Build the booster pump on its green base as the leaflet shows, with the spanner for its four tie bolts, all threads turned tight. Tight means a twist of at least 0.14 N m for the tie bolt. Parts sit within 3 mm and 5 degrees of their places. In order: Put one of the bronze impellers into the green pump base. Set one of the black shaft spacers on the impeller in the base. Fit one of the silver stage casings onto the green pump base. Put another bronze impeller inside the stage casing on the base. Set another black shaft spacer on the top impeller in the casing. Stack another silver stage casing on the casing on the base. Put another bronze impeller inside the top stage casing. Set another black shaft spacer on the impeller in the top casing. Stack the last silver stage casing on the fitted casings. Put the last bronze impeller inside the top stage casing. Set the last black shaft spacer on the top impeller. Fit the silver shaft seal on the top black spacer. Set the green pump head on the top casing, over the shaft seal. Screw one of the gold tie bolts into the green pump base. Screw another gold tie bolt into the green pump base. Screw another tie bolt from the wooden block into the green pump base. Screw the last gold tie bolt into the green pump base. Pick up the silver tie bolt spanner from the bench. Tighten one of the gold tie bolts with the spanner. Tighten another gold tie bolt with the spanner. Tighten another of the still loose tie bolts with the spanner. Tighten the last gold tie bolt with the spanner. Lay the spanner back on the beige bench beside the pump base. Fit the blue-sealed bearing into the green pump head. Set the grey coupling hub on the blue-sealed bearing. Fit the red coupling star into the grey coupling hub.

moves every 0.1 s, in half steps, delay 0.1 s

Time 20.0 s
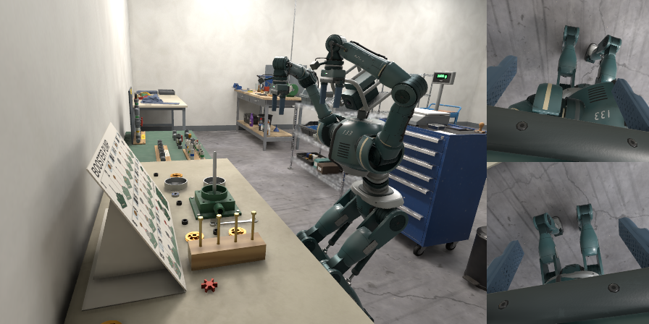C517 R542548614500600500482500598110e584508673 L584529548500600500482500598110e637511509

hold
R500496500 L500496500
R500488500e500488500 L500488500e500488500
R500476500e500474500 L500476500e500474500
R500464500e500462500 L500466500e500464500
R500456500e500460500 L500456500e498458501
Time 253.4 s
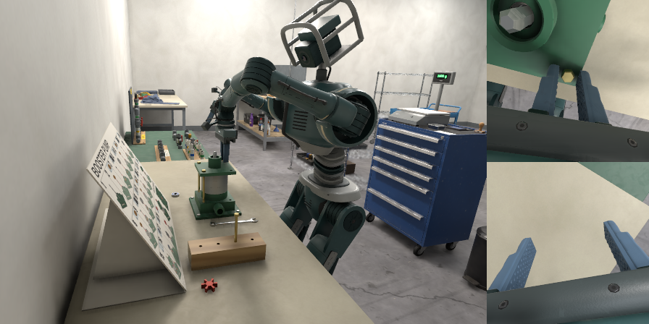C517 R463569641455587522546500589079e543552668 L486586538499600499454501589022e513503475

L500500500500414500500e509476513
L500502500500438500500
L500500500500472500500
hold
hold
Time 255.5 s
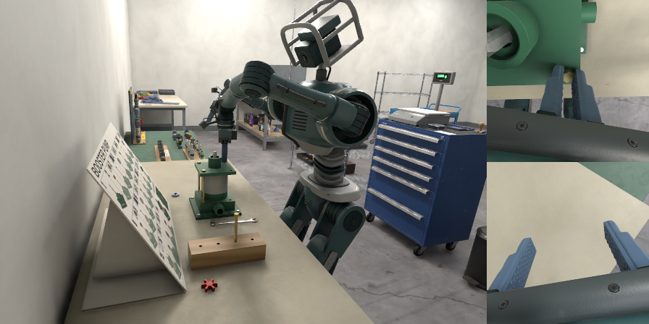C517 R463569641455587522545500589079e543552668 L486586538499600499504501600012e512506473

L500498500500604500500
L500498500500606500500e496516493
L500498500500606500500
L500498500500604500500
L500498500502606499500e497514495
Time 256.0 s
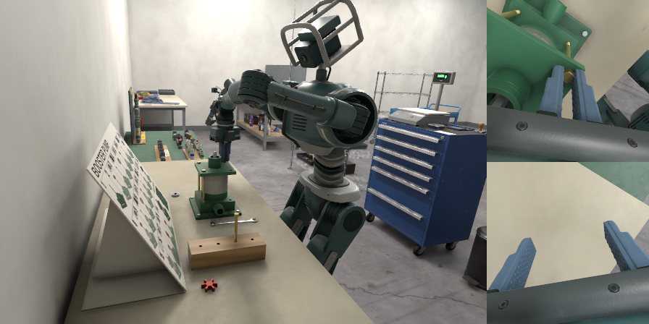C517 R463569641455587522545500589079e543552668 L486586538499600499585501552012e511512471

L500498500500606500500
L500498500500604500500
L500498500500604500500e497516495
L500498500500604500500
L500498500500606500500e498512496
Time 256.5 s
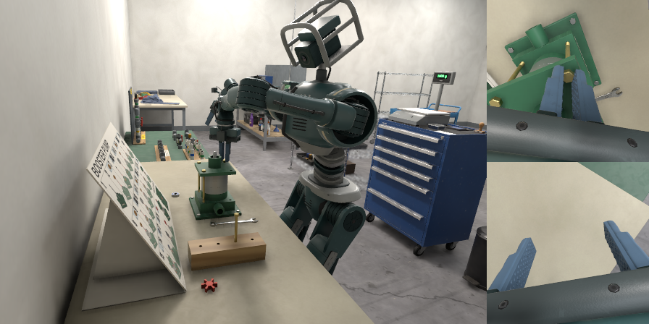C517 R463569641455587522545500589079e543552668 L486586538500600499591500459012e510516469

L500498500500606500500
L500498500500606500500e499508498
L500498500500604500500
L498498501500604500500
L498498501500606500500e499508498
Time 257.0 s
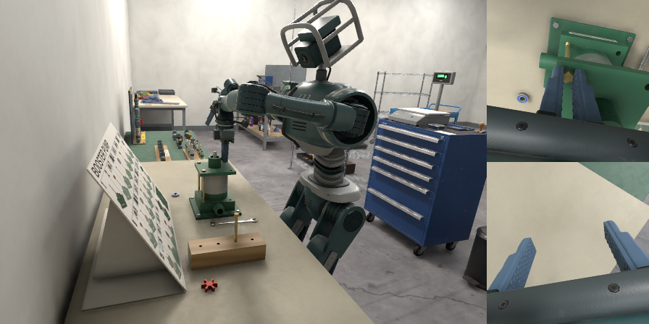C517 R463569641455587522545500589079e543552668 L486586538500600499517499401012e509520468

L498496501500606500500
L498496501500606500500
L498496501500598500500e499508498
L498496501500584500500
L498496501500560500500
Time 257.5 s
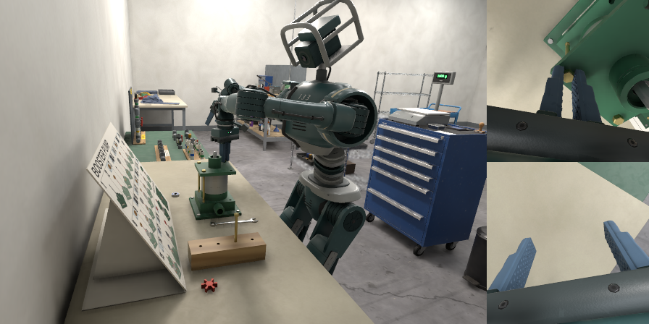C517 R463569641455587522545500589079e543552668 L486586537499600499430499428012e509523468

L498496501500528500500
hold
hold
L498496501500500500510
hold
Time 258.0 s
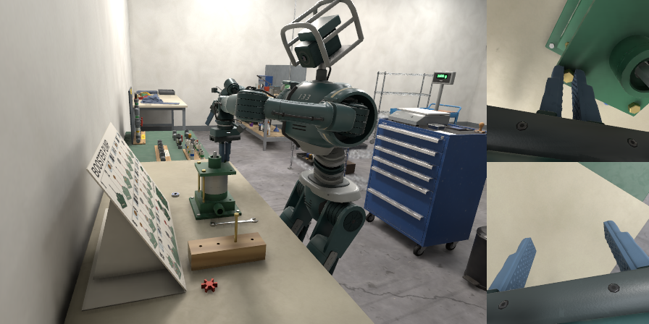C517 R463569641455587522545500589079e543552668 L486586537499600499417499444012e509524468

hold
hold
L502502499500494500500
L502502499500470500500e502490499
L500500500500440500500
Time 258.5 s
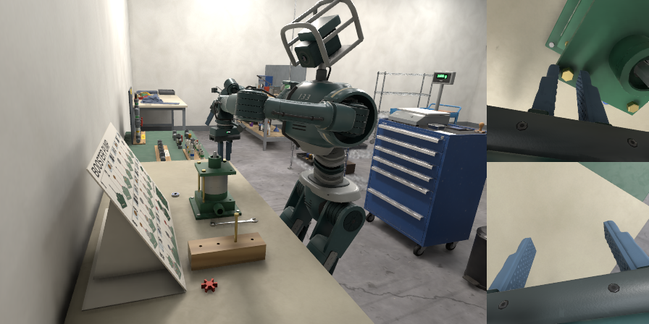C517 R463569641455587522545500589079e543552668 L486586538499600499420499440022e509523468

L501500502500416500500
L501500502500402500500
L500500500500396500500e501490502
L500500500500394500500
L500500500500394500500e503484501
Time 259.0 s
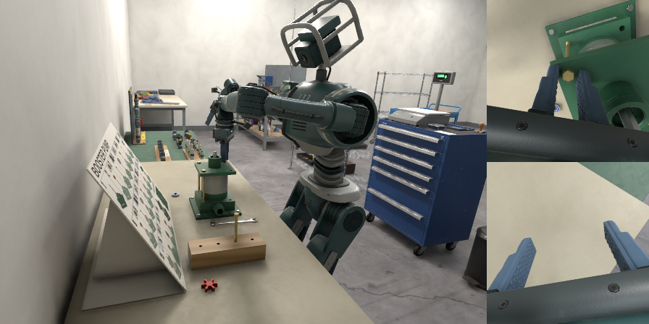C517 R463569641455587522545500589079e543552668 L486586538500600499491499400022e509521468

L500500500500396500500
L500500500500396500500
L499500498500394500500e503484501
L499500498500394500500
L501500502500396500500
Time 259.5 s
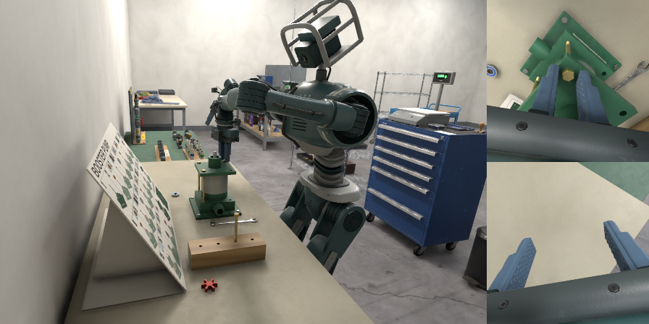C517 R463569641455587522545500589079e543552668 L485586537499600499578500437022e510518469

L500500500500396500500e502488504
L500500500500394500500
L500500500500396500500e503484505
L500500500500396500500
L500500500500394500500e504480504
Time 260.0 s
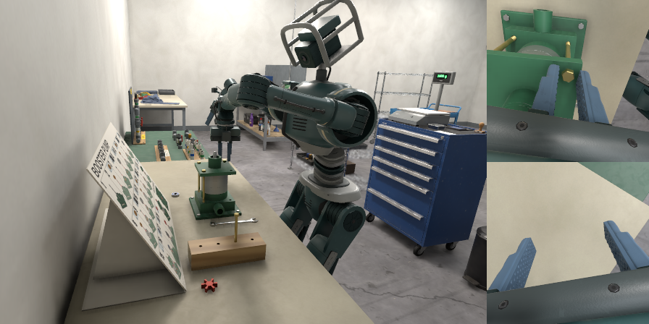C517 R463569641455587522545500589079e543552668 L485586537499600499596501529022e510514470

L503500501500396500500
L500500500500396500500e504480509
L500500500502396499500
L499500498500394500500e506478508
L500500500500394500500
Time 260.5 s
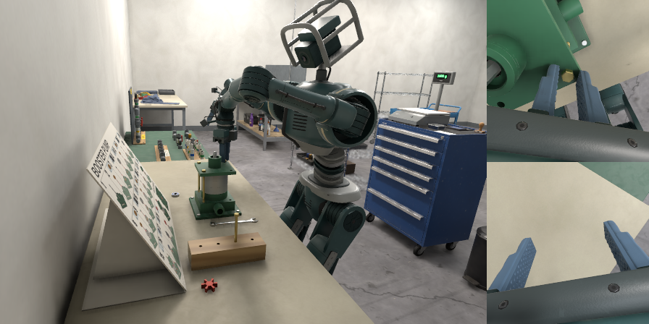C517 R463569641455587522546500589079e543552668 L486586538499600500530501596022e511509471

L500500500500396500500
L500500500500396500500e506476513
L500500500500396500500
L500500500500398500500e509474513
L500500500500408500500
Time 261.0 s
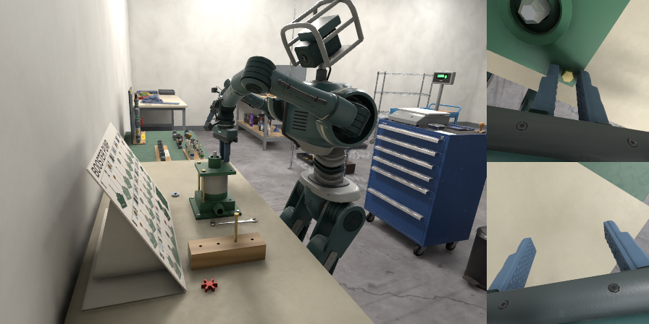C517 R463569641455587522546500589079e543552668 L486586538499600499438500578022e513503474

L500500500500424500500
L500500500500456500500
hold
L500500500500498500500
hold
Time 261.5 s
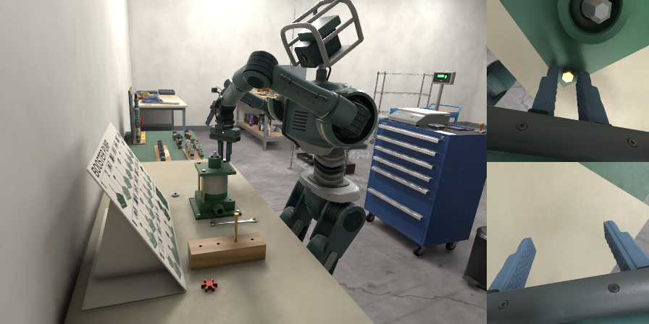C517 R463569641455587522545500589079e543552668 L486586538499600499410500543022e514500477

hold
L500500500500500500478
hold
hold
hold
L500500500500506500500
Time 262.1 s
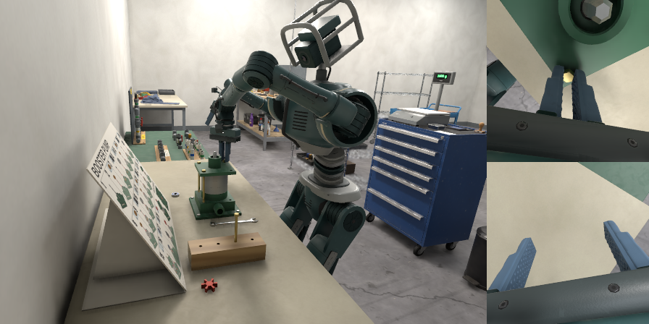C517 R463569641455587522545500589079e543552668 L486586538499600499410500543012e514500477

L500500500500532500500e499502498
L500500500500560500500
L500500500500584500500
L500500500500598500500e493522486
L500500500500604500500
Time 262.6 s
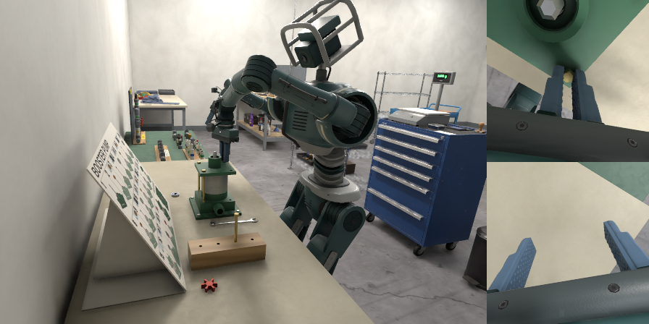C517 R463569641455587522545500589079e543552668 L486586538499600499441500581012e513502475

L500500500500604500500
L500500500500604500500e494522487
L500500500500606500500
L500500500500606500500e496518491
L500500500500604500500
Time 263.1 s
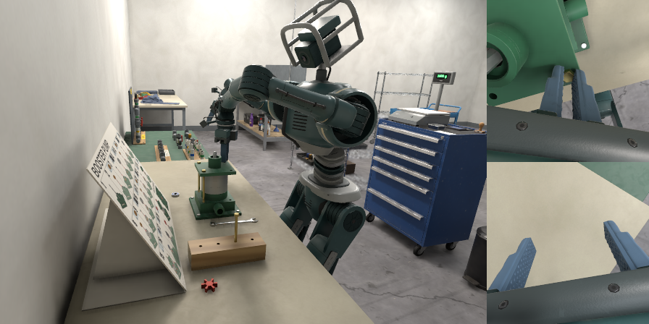C517 R463569641455587522545500589079e543552668 L486586538499600499534501594012e511509472

L500500500500606500500
L500498500500606500500e496518493
L500498500500606500500
L500498500500606500500e497514495
L500498500500604500500
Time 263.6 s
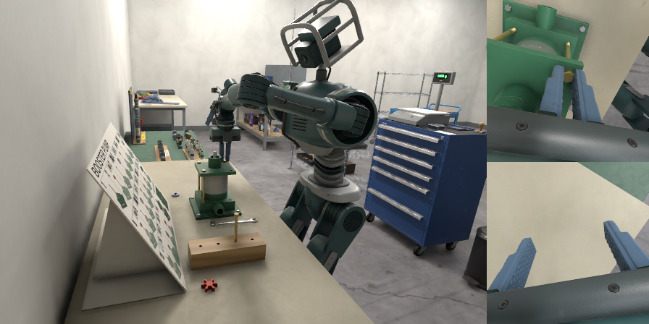C517 R463569641455587522545500589079e543552668 L486586538499600499597501524012e510514470

L500498500500604500500e498512496
L500498500500604500500
L499498498500604500500
L499498498500606500500e497512499
L499498498500606500500
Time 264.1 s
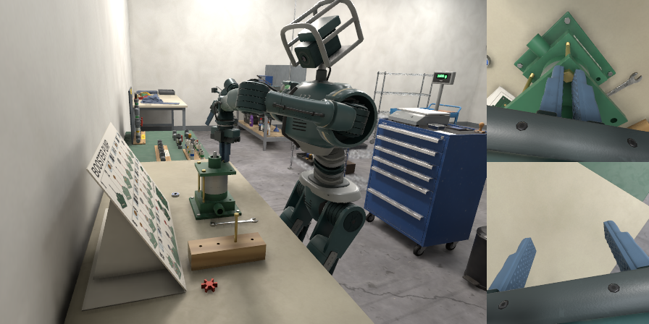C517 R463569641455587522545500589079e543552668 L486586538500600499575500434012e510518468

L500498500500606500500e498508501
L498498501500604500500
L498498501500606500500
L498498501500606500500e499508498
L498498501501606502500
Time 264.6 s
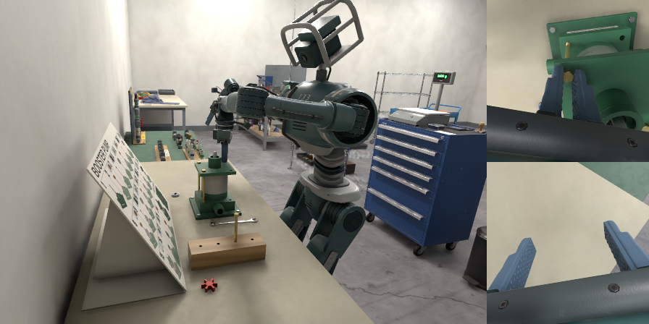C517 R463569641455587522545500589079e543552668 L486586538500600499486499401012e509522468

L498498501501604502500
L498498501500592500500e500504500
L498498501500576500500
L498498501501544502500
L498498501501516502500
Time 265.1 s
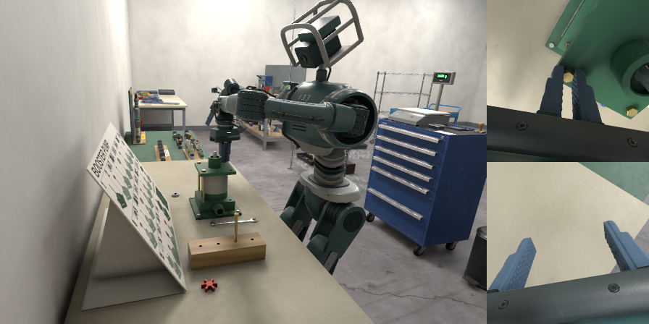C517 R463569641455587522545500589079e543552668 L486586537500600499418499442012e509523468

hold
hold
L498498501500498500510
hold
hold
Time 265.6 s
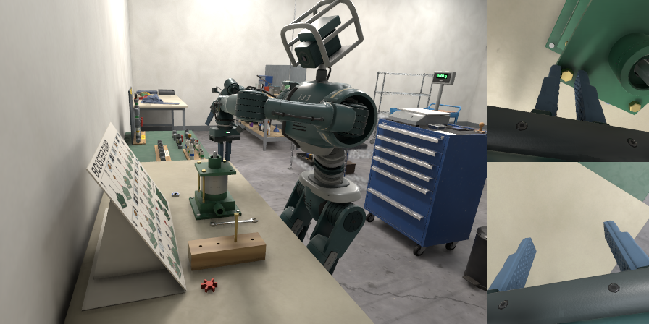C517 R463569641455587522545500589079e543552668 L485586538500600499417499445022e509524468

hold
L502500499500496500500
L502500499500470500500
L500500500500440500500e501490502
L500502500500416500500
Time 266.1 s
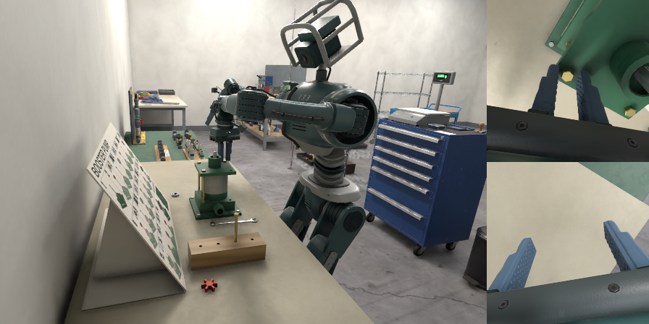C517 R463569641455587522545500589079e543552668 L486586537500600499426499433022e509524467

L501500502500402500500
L500500500500396500500e501490502
L500500500500396500500
L500500500500394500500
L500500500500394500500e501490502
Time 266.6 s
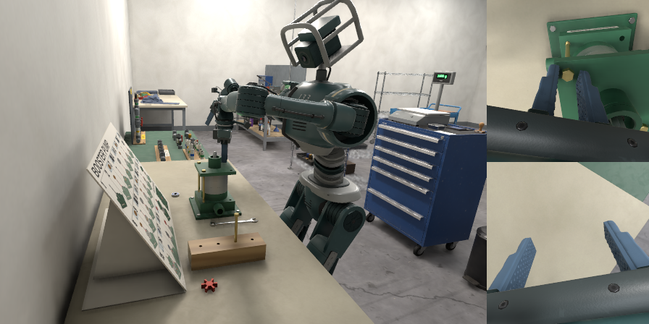C517 R463569641455587522545500589079e543552668 L486586538500600499508499400022e509521468

L500500500500394500500
L500500500500394500500e502484504
L500500500500396500500
L500500500500396500500e503482505
L502500499500396500500
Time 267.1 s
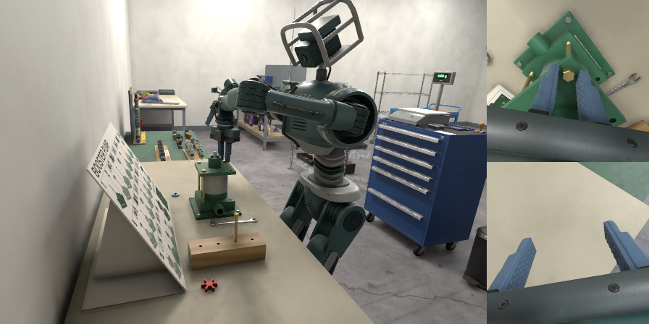C517 R463569641455587522545500589079e543552668 L486586538499600499587500451022e510518469

L500500500500394500500
L500500500500396500500e503486505
L500500500500394500500
L500500500500394500500e503484505
L500500500502396499500
